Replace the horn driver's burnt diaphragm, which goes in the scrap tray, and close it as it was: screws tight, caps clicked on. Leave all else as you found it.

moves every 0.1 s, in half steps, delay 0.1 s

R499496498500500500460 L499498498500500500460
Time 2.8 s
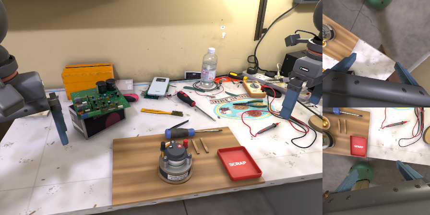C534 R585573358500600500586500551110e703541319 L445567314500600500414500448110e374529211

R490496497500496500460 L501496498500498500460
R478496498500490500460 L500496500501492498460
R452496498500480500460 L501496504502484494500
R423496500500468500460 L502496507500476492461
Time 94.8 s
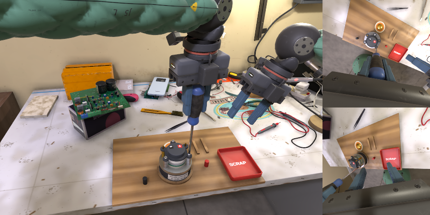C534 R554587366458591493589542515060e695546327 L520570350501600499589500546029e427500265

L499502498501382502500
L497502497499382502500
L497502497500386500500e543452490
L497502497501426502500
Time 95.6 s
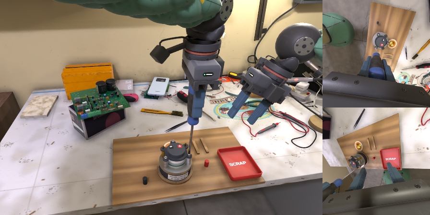C534 R554587366458591493589542515060e695545327 L520570350501600500488500599029e437484259

L499496496
L499490496501502502500
L499482498501524502500
L497478497499552502500
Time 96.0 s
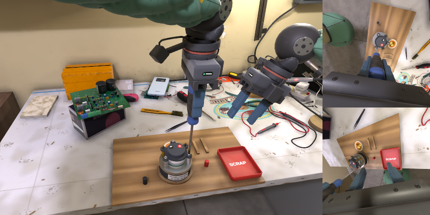C534 R554587366458591493589542515060e695546327 L520569350500600500489500599029e437483259

L495482494500578500500
L495484494500600500500
L492490493500608500500
L490494493500610500500
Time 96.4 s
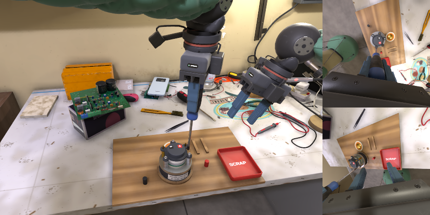C534 R554587366458591493589542515060e695545327 L519566350500600500544500590029e431490261

L487496494500612500500
L485496494500614500500e475558520
L485496494500614500500e478556518
L485496494500610500500e480556519
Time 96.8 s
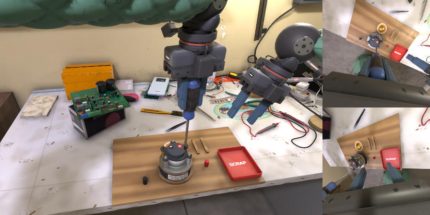C534 R554587366458591493589542515060e696546327 L517565349500600500596500527029e424502263

L485498495498610499500e484556520
L485498495498610499500e485552516
L485498495500610500500e485550514
L484498497500612500500e487550515
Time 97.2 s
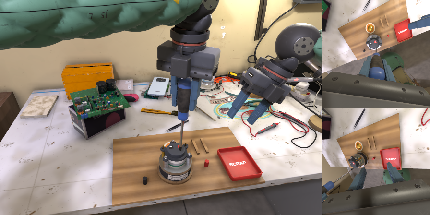C534 R554587366458591493589542515060e696546327 L514565349500600500584500446029e418512265

L485496495500610500500e491548516
L485496495500608500500e492546514
L487498496500606500500e492544512
L488498497500606500500e494542513
